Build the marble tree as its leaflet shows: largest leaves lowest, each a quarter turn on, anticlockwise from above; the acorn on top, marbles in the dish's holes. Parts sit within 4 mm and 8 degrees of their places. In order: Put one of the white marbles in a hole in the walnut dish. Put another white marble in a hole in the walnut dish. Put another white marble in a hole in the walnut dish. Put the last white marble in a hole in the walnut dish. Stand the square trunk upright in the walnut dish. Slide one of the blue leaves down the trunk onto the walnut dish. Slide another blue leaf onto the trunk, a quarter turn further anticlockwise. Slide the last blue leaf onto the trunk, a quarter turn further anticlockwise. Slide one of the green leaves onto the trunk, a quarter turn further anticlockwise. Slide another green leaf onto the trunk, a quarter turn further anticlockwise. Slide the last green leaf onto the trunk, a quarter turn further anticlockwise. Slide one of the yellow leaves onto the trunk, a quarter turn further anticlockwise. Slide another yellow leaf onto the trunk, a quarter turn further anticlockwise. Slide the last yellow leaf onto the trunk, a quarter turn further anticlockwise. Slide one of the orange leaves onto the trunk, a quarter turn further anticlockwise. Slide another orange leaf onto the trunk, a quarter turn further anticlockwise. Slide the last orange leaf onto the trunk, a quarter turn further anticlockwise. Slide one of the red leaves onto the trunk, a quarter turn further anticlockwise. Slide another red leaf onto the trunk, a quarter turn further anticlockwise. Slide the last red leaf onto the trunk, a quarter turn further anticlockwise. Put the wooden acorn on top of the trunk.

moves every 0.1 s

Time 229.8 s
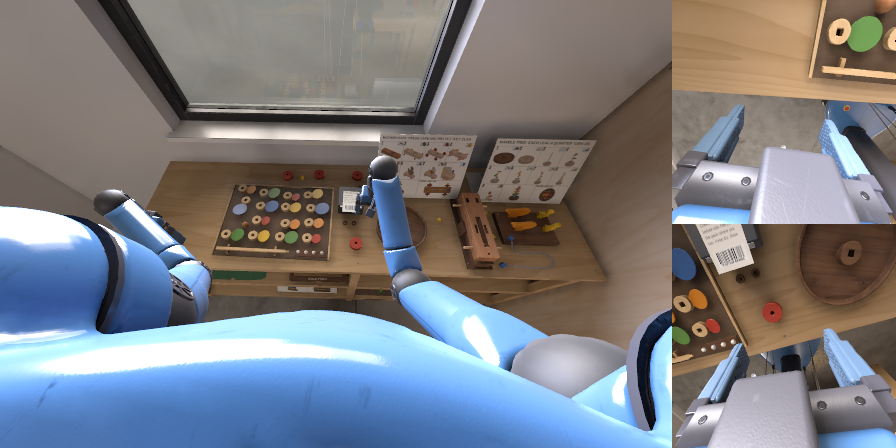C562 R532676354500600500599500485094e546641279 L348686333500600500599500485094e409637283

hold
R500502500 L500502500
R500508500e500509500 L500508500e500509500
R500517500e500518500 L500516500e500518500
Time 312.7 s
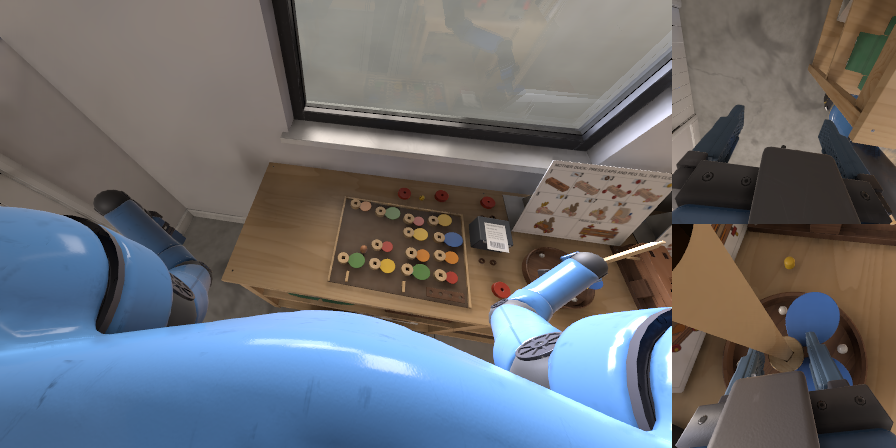C562 R708691305565574517524501403053e599636259 L348686333500600500599500485094e409637283

R498496499
R495491498
R489486498
R483483499
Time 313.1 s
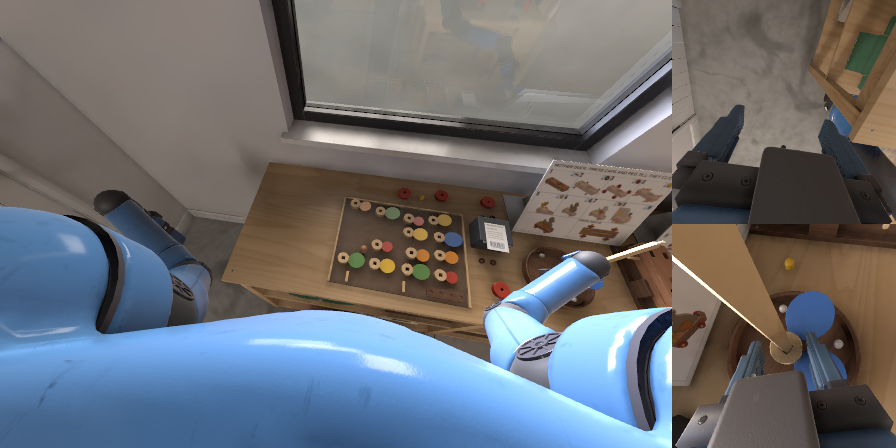C562 R704687304565574517524501403053e596638258 L348686333500600500599500485094e409637283

R474482503500502500500
R462484510499505500500
R451489516499507500500
R446495521500508500500
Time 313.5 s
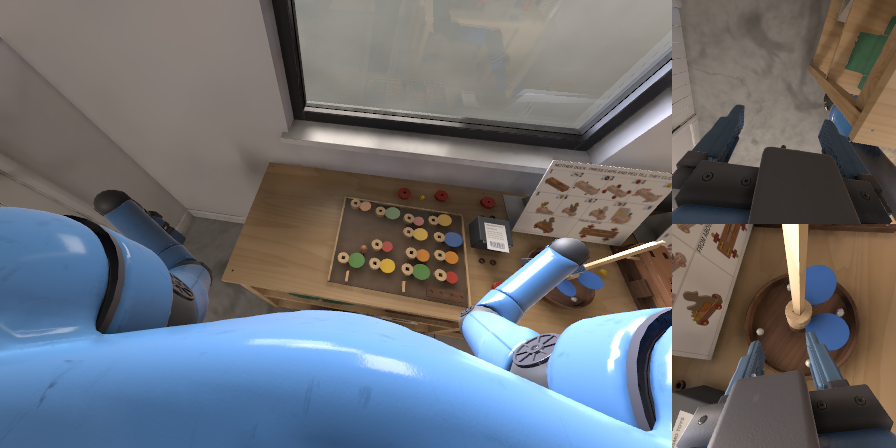C562 R686681309566574511516500401053e584644257 L348686333500600500599500485094e409637283

R444500524500509500500
R444503525500509500500
R444504525500508500500
R444505526500508500500
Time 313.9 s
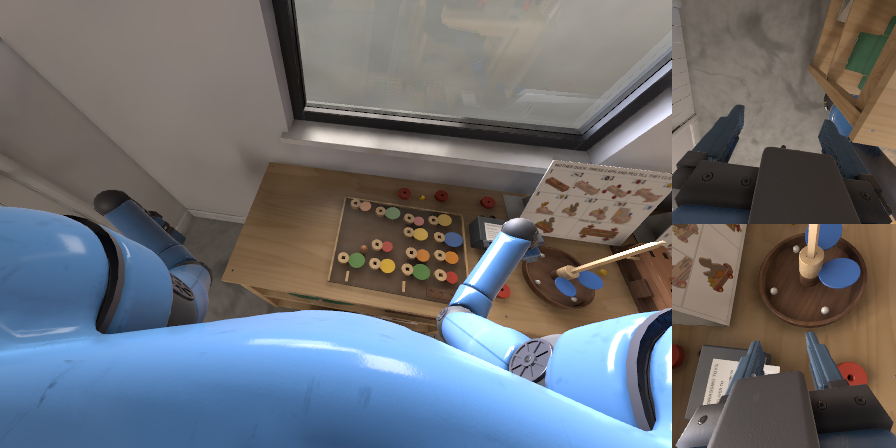C562 R661681320567574503504500400053e573647257 L348686333500600500599500485094e409637283

R443506526500508501500
R443506526500508500500
R443507526500508500500
R444508526500507500500
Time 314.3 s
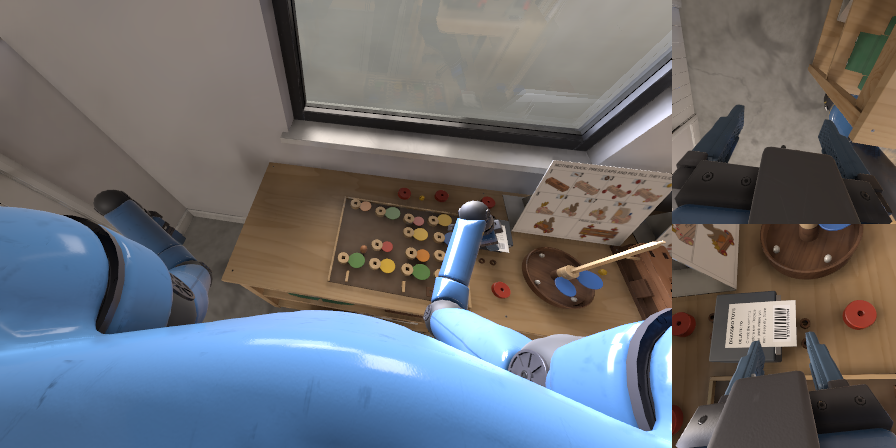C562 R636684332567574495492501400053e566648261 L348686333500600500599500485094e409637283

R444510526500507500500
R444513525500507501500
R449518522500506501500
R458523518500504500500
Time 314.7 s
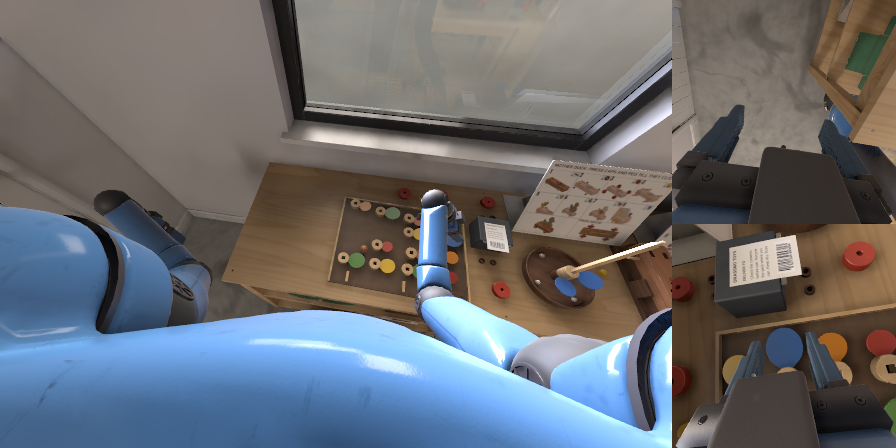C562 R613691342566574489482501402053e561645269 L348686333500600500599500485094e409637283

R471523512500503500500
R484518506
R493512503
R498505501500500501500
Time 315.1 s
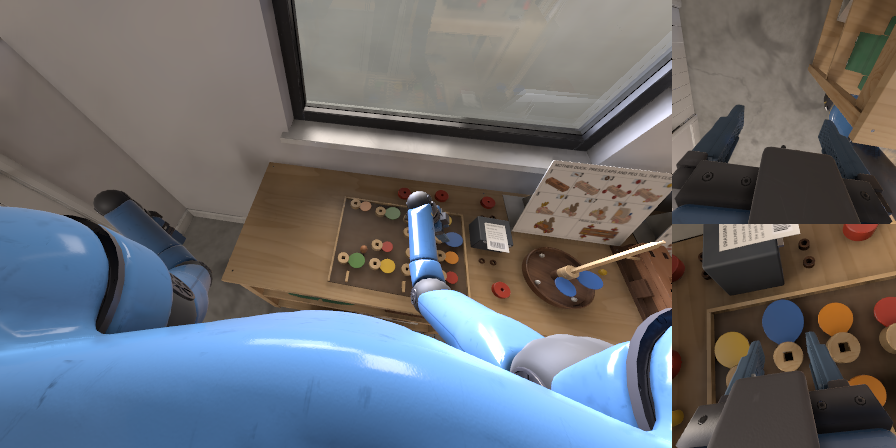C562 R607698345566574487480500402053e559644273 L348686333500600500599500485094e409637283

hold
hold
hold
R500504500
R500509500
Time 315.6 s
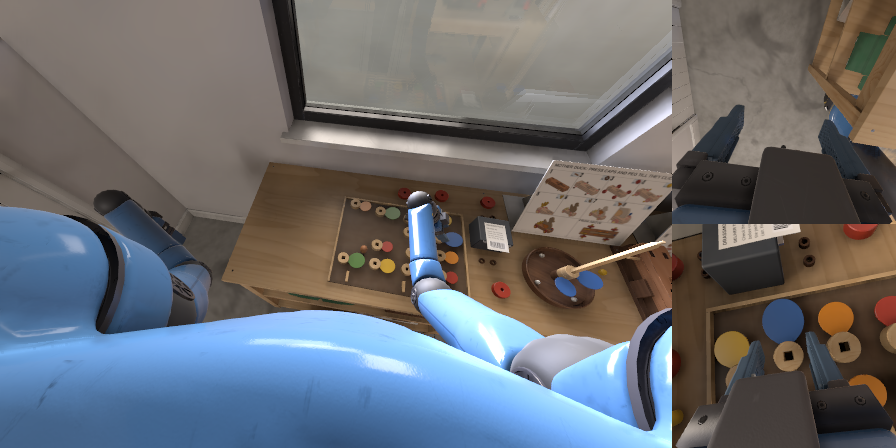C562 R607699345566574487480500402053e559643274 L348686333500600500599500485094e409637283

R500515500
R500519500
R500516500500499500500
R500510500
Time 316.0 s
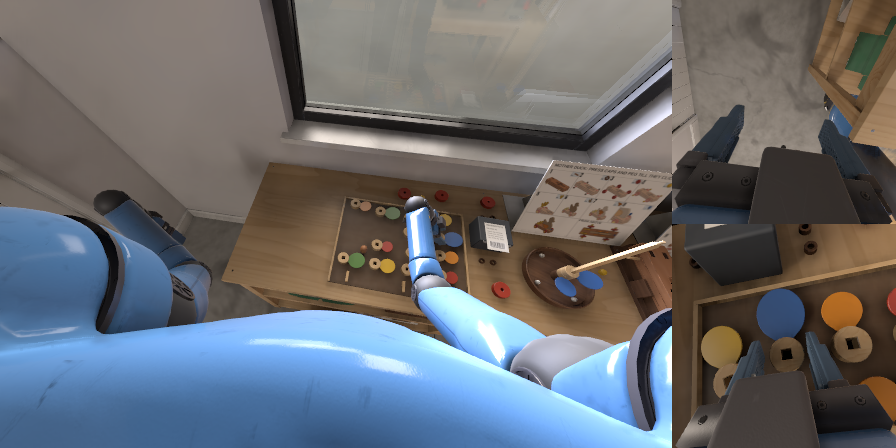C562 R607706345566574487481500402053e559643275 L348686333500600500599500485094e409637283

R500505500
hold
hold
R500500499500500501460
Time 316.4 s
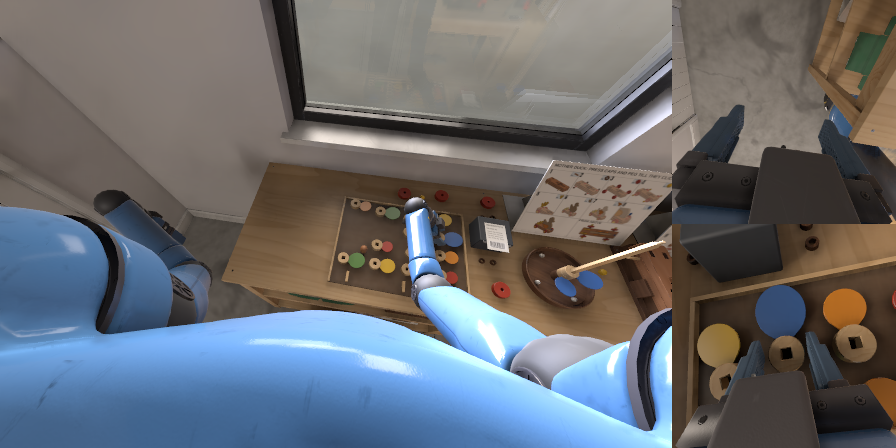C562 R607707345566574487481500402053e559643276 L348686333500600500599500485094e409637283

R500500499500500500460
R500499500500500500460
hold
R500500500500500500460
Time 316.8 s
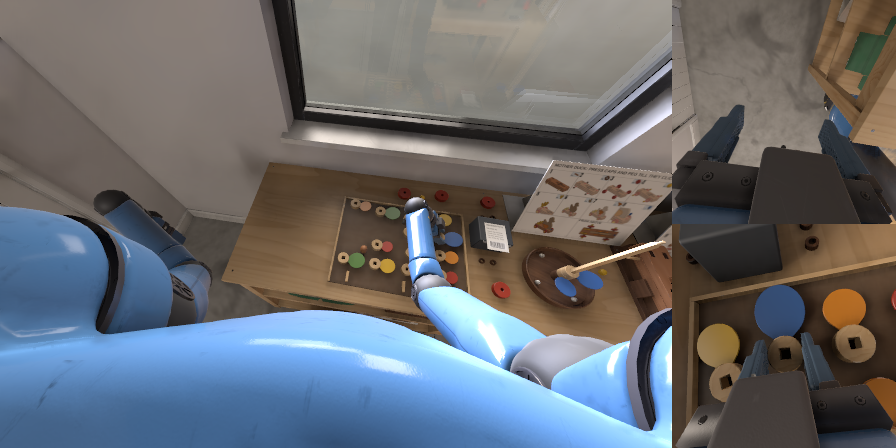C562 R607707345566574487481500402042e559643276 L348686333500600500599500485094e409637283

R500500500500500500490
R500499500500500500490
R500493500500500500490
R501485500
R503473499500499500500
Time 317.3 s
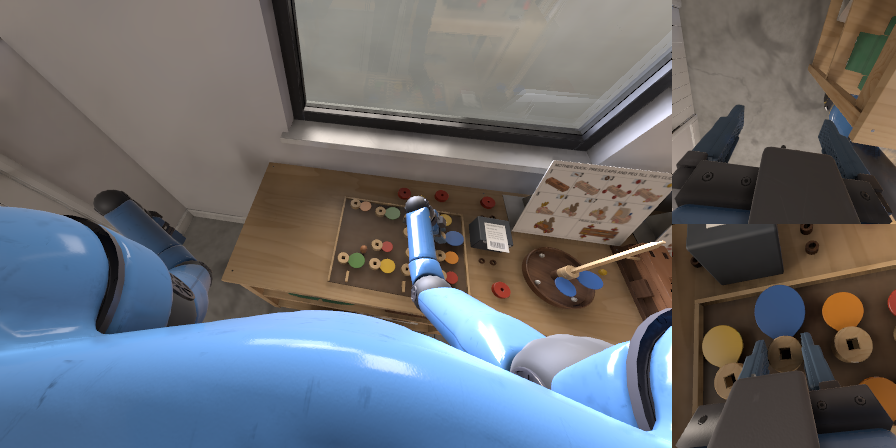C562 R607704345566574488481500402042e559643275 L348686333500600500599500485094e409637283

R507460497500497500500
R516452494500494500500
R526449491500491499500
R533449489500489499500
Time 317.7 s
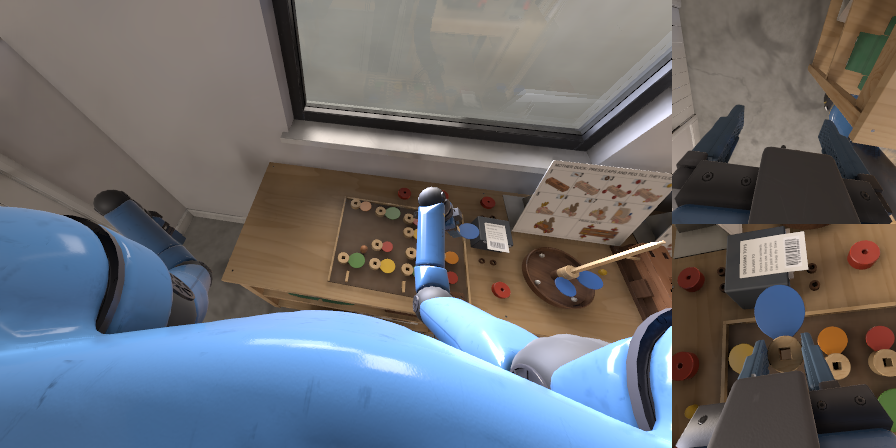C562 R614684343566575494490501400042e560646268 L348686333500600500599500485094e409637283

R538452487500488500500
R541456486499488500500
R543457486499487499500
R544459485500486499500
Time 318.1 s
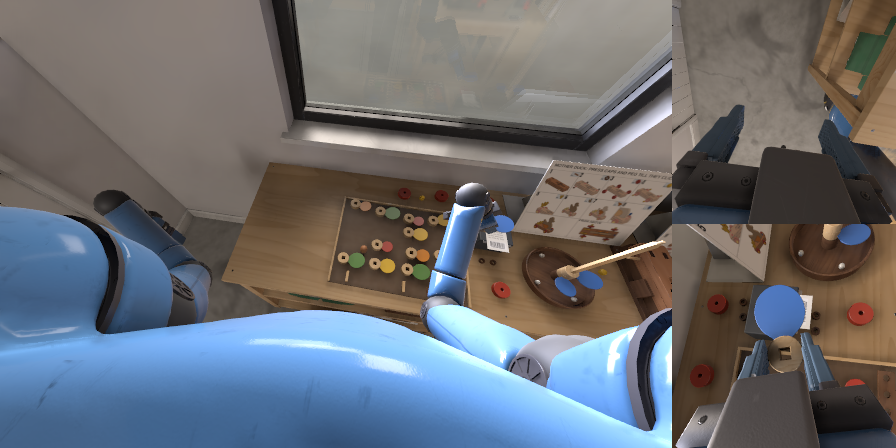C562 R631664337566575507510500400042e565647263 L348686333500600500599500485094e409637283

R544461485500486499500
R545462484500486499500
R546462484500485499500
R546464483500484500500
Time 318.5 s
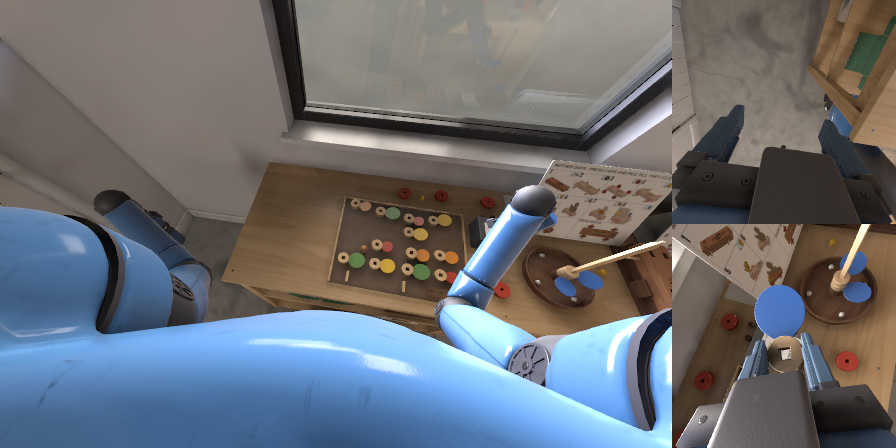C562 R651647330563574521532500405042e573646263 L348686333500600500599500485094e409637283

R547466483500484500500
R547468482500484500500
R548469481500484499500
R549471480500483499500
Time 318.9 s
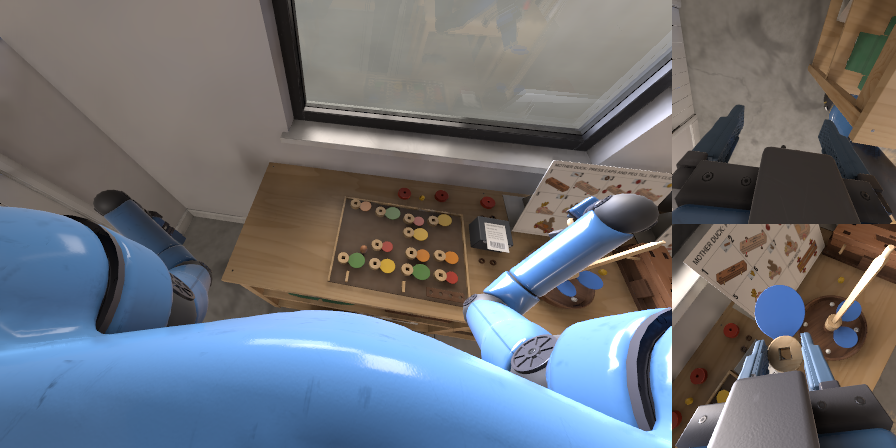C562 R672633322556574536554500416042e590640263 L348686333500600500599500485094e409637283

R549474479500483500500
R549477478500482500500
R549481478501481500500
R545487479501483500500
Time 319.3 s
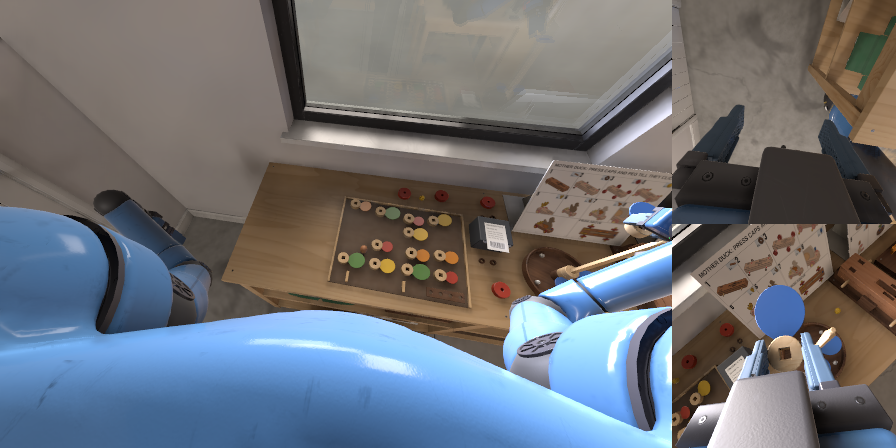C562 R694623312544574551576501434042e610629259 L348686333500600500599500485094e409637283

R538492481500486499500
R527496486500490499500
R516499492500494500500
R506500497500497500500
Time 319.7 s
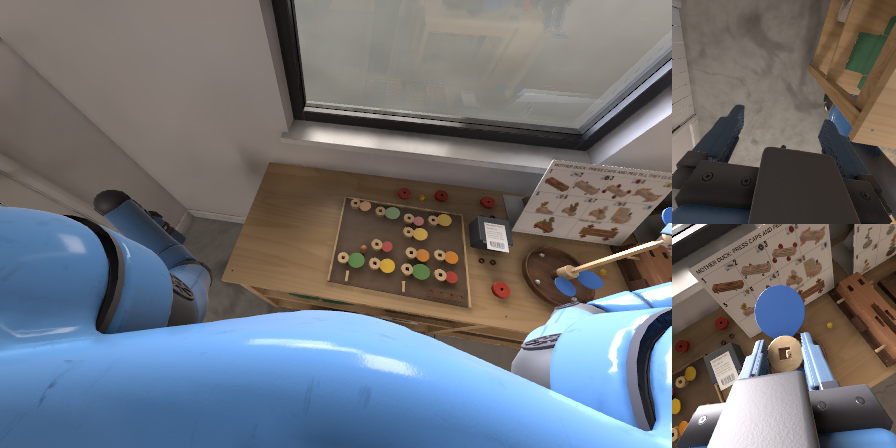C562 R706621306535574558585501448042e620620255 L348686334500600500599500485094e409637284

R501500499
hold
hold
R500506501
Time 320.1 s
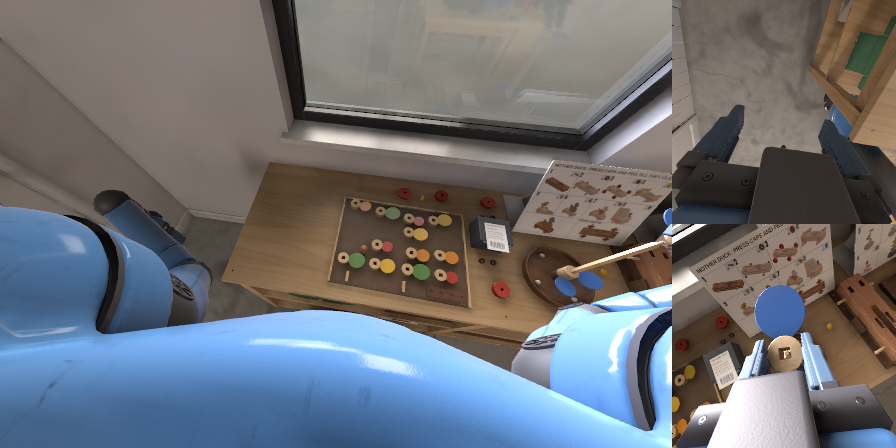C562 R707621306534574558586500448042e621620254 L348686333500600500599500485094e409637283

R501514502
R500518502
R500520501
R500524500
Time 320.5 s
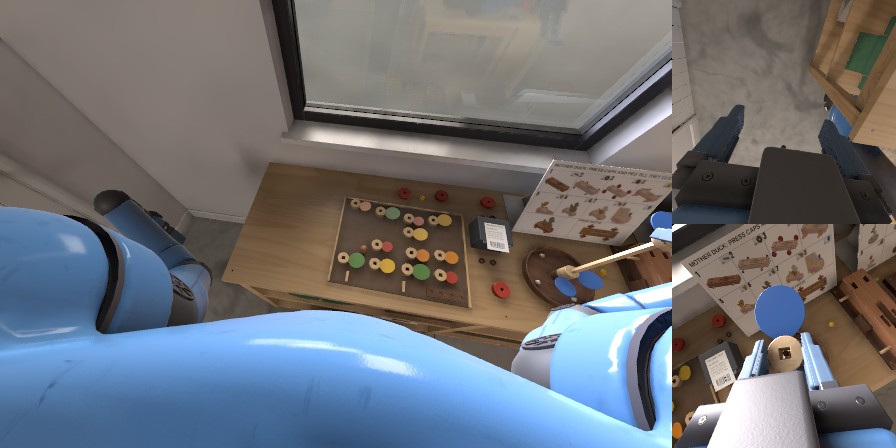C562 R707628307534574558586501448042e619622254 L348686333500600500599500485094e409637283

R500528499
R499539499
R499550499
R500556499
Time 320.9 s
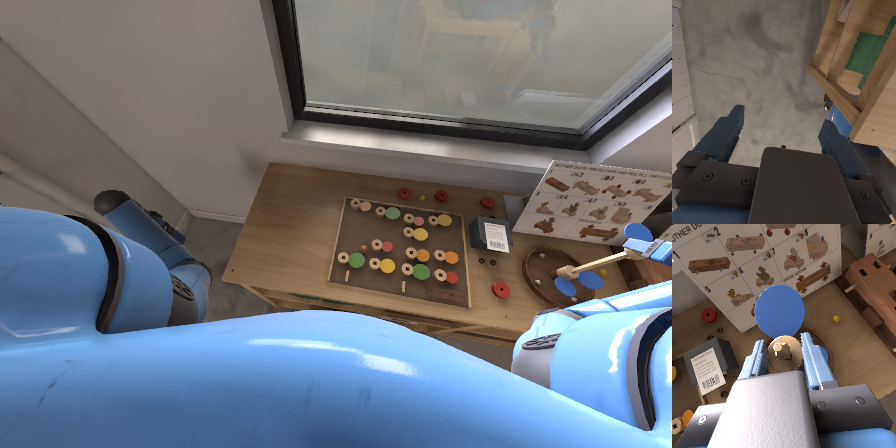C562 R707645307534574558586501449042e614628253 L348686333500600500599500485094e409637283

R500557499
R499557500
R499556500
R499553499
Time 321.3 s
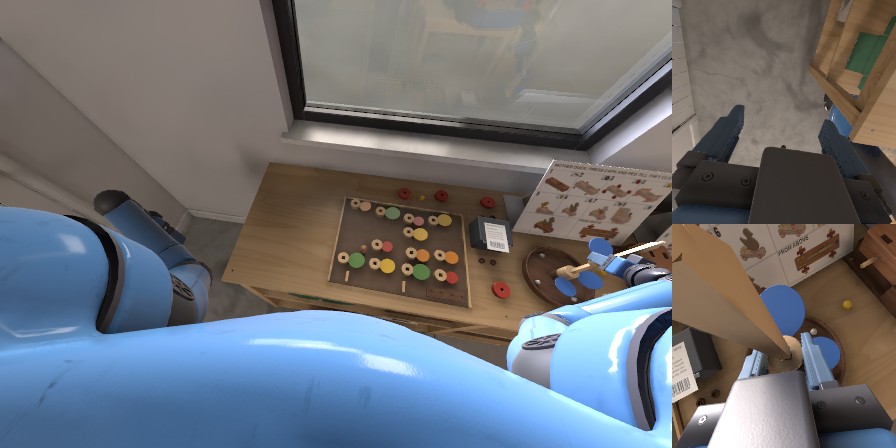C562 R707671306534574558586501449042e609631251 L348686333500600500599500485094e409637283

R500547499
R500534499
R500520499
R500508500
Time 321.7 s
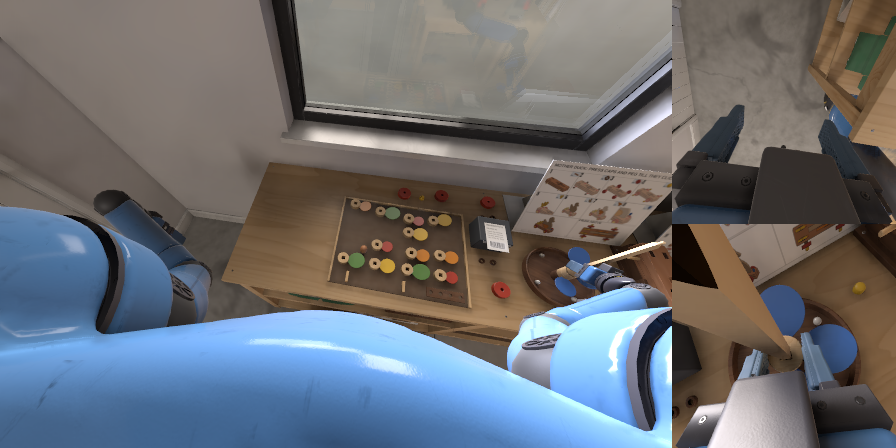C562 R706687306534574558586501448042e610631251 L348686333500600500599500485094e409637283

R500502500
hold
hold
R500500500499499500511
hold
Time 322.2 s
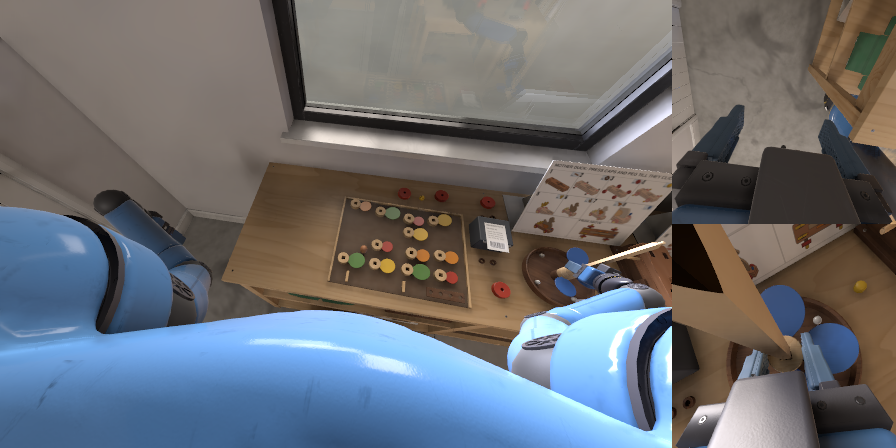C562 R707688306534574558586500449042e610630252 L348686333500600500599500485094e409637283

R500499500500500500500
hold
hold
hold
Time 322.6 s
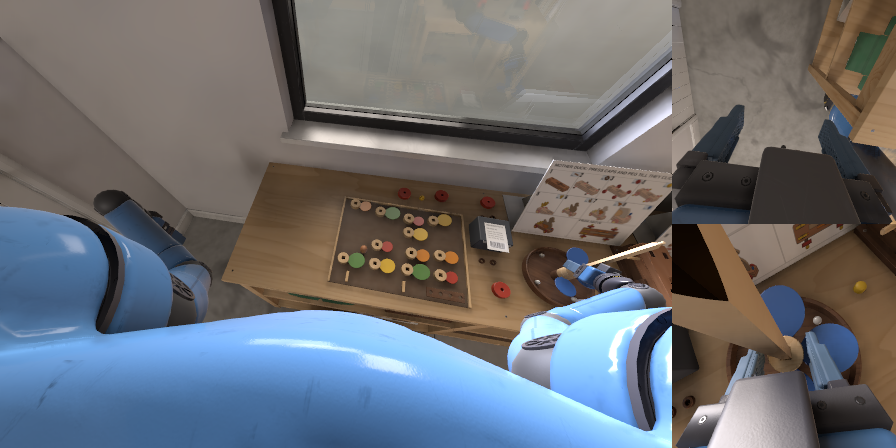C562 R707687306534574557586500449053e610631252 L348686333500600500599500485094e409637283

R499499499
R498494496
R496489493
R492485490500499500500
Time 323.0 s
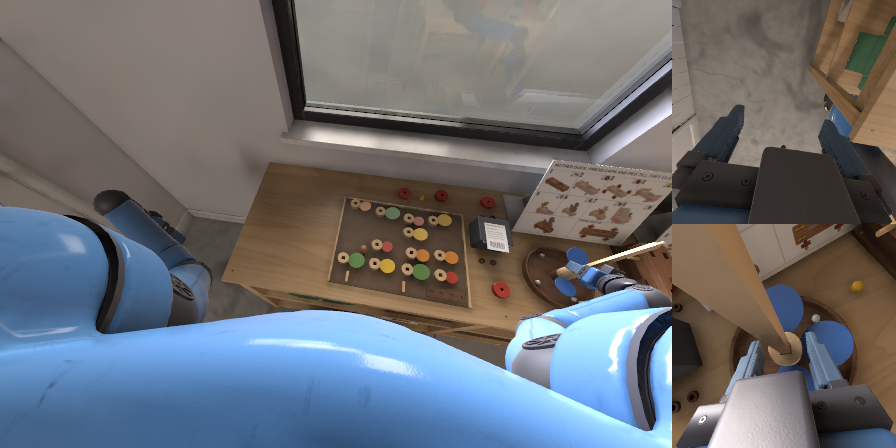C562 R705684304534574557586500449053e608632250 L348686333500600500599500485094e409637283

R486484488500497500500
R471484488500492500500
R455487490500487501500
R442491495500483501500
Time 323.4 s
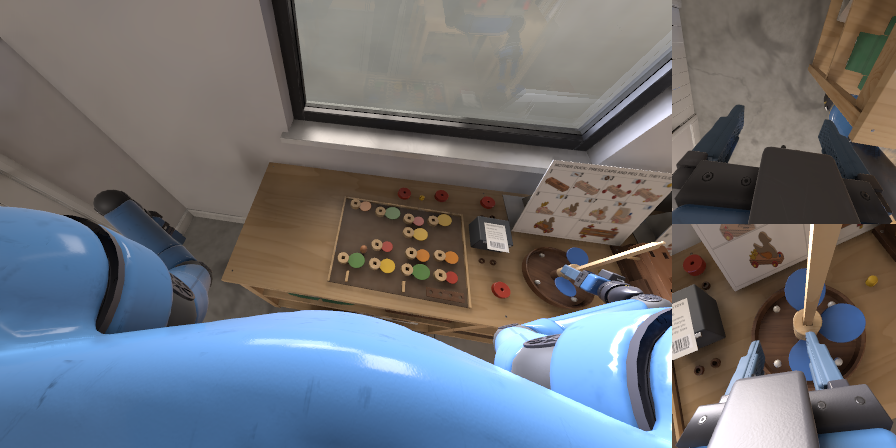C562 R690678299525575561592500462053e599639246 L348686333500600500599500485094e409637283

R435495500500480500500
R432499505500478500500
R431501507499477501500
R431502509499478501500
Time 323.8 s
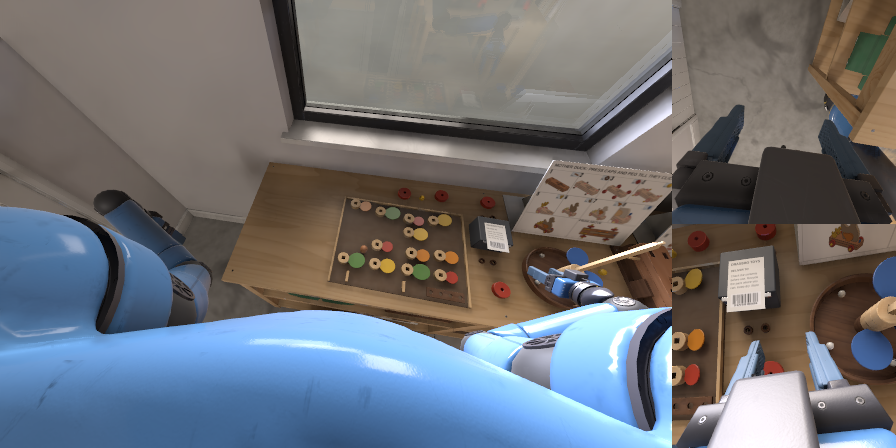C562 R660677301505576565600500493053e583647243 L348686333500600500599500485094e409637283

R431502510500478501500
R432503510501478500500
R432503510501478500500
R432504510500478501500
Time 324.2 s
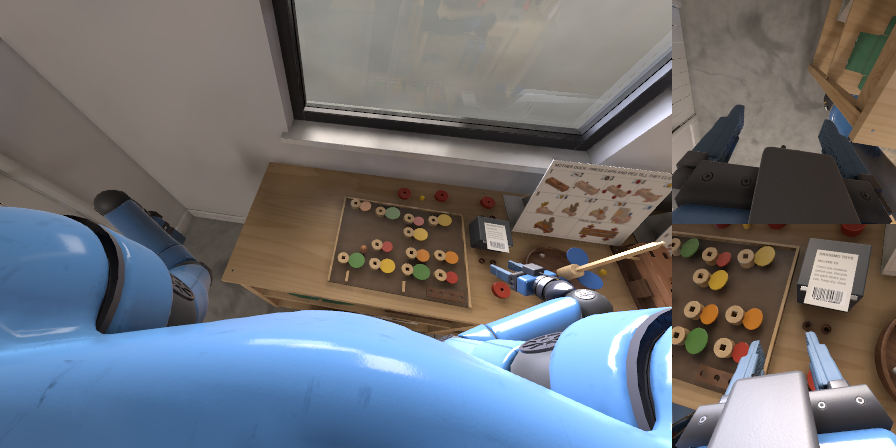C562 R631678305485576564597499524053e568651241 L348686333500600500599500485094e409637283

R432504511500478501500
R432504511500478501500
R432504510500478501500
R432504510501478501500
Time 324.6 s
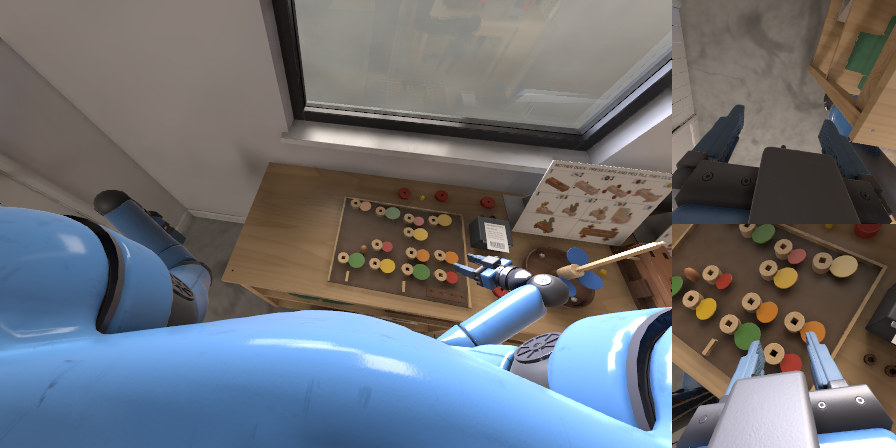C562 R601680310465576555584500554053e556652237 L348686333500600500599500485094e409637283

R433504510501478501500
R433505510501478501500
R433505510500479501500
R434505510500479501500
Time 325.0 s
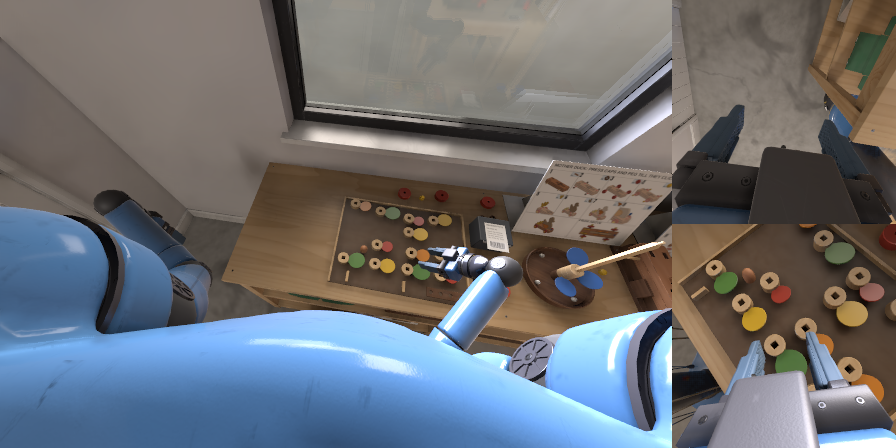C562 R572682314449576541563500578053e550652232 L348686333500600500599500485094e409637283

R435506510501479501500
R435506510501479501500
R434507509501479501500
R435508509501479501500
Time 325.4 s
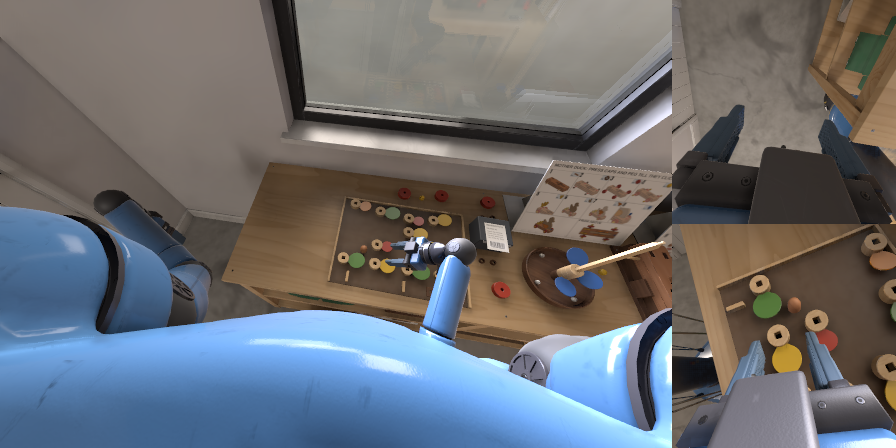C562 R543685318438575523535500594053e551652230 L348686333500600500599500485094e409637283

R435509509500479501500
R436511509500479501500
R438514509500480501500
R445517507500483501500
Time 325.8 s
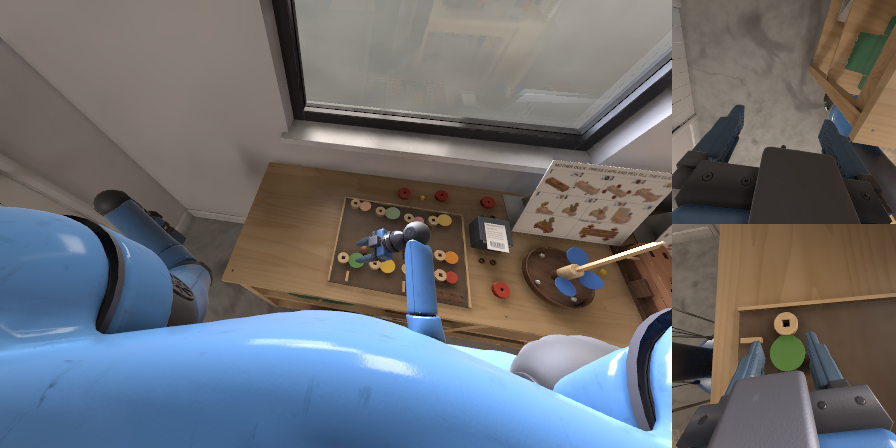C562 R516691322434575503505500600053e554652239 L348686333500600500599500485094e409637283

R454519505501486501500
R470518503501491501500
R484514502500495501500
R493508501
